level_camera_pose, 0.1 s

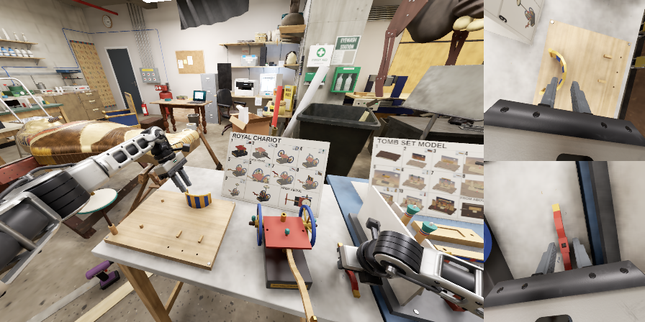R 310 494 259, 8 93 37, 98 0 -21, 32. L -213 381 489, 40 91 -9, -23 0 -97, 26. Base. Camera 490, 0 49 87, 100 0 0
R578623315508593537598500479032 L447595372540591491477500403026 B500500500

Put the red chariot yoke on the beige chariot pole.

R577623315508593537598500479032
